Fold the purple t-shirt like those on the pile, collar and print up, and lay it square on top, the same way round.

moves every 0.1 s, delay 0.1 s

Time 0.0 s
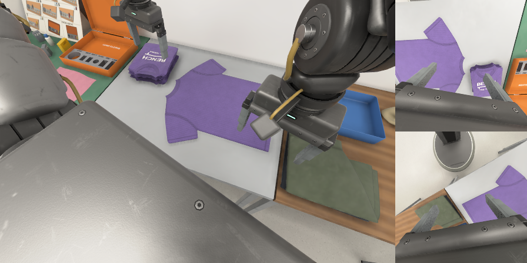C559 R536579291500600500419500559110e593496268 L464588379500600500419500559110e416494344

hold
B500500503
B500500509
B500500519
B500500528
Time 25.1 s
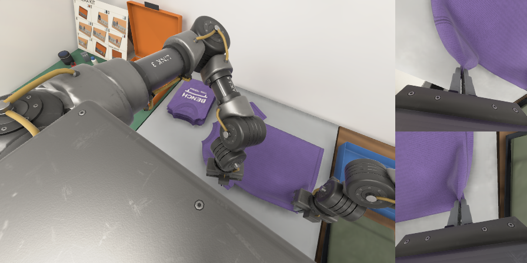C559 R590668273501600502587500451004e637568248 L525658296506600492598493481005e502565355

R506492509497500502500 L511486518498506499500e485481513
R506493509497500502500 L511487520498506499500
R506494510497500502500 L511489521498507498500
R506494511496500502500 L511490521498507498500
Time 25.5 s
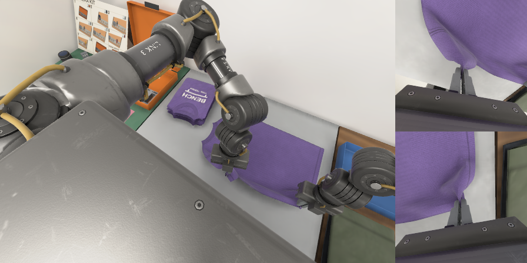C559 R592665276498600497587500451004e637565249 L529653304507599489596490473005e496558360

R506495511496500502500 L511492521498506498500
R506496511497500502500 L512493521498506498500
R507497511497500502500e496493508 L513495522498506498500
R507497511497500502500 L513496522498506498500
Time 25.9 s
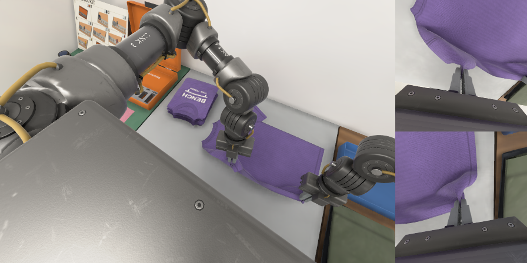C559 R595663281495600492587500451004e636563251 L534649312508599485593487465005e490555363

R507498511497500501500 L512498522498506498500
R506499511496500502500 L512499523499506498500
R506499511496500502500 L512500523499506498500
R507500511497500502500 L512501522498506498500
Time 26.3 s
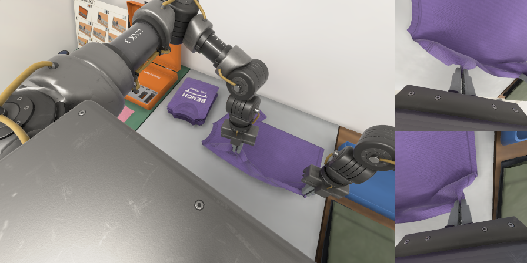C559 R598662285493599487587500451004e634561254 L539649321510598482589484457005e487554364

R506501510497500501500 L512503520498506498500e499499501
R505501509497500501500 L511504518499506498500e503498500
R504501507498500501500 L508504514499504499500
R504501505499500501500 L505503510499503499500
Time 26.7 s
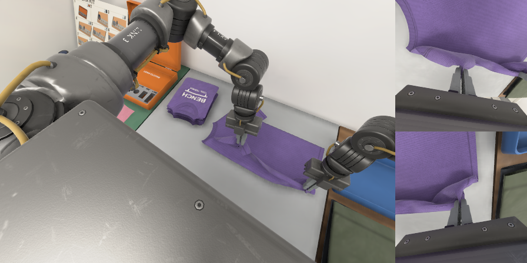C559 R600662289491598482587500451004e632561257 L543649329510597479585480450005e486553365

L502502505
hold
hold
hold
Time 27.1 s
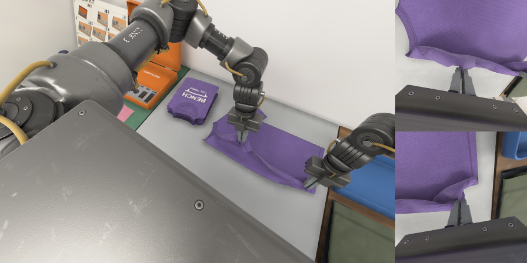C559 R601662290490598482587500451004e631561257 L544650331510597478584480449005e486553365

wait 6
R500500500499500500500
R499501499498500502500 L500502499499501501500
R499502498497500503500 L500504499497502502500
R499504497495500505500 L499506498495503503500
